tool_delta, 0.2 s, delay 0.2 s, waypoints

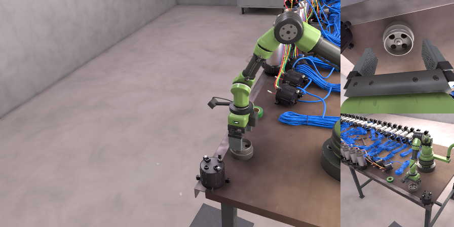R 152 630 788, 0 100 0, 47 0 88, 94. Camera 702, -6 55 83, 99 12 0

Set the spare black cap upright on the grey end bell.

R521427444500500500500
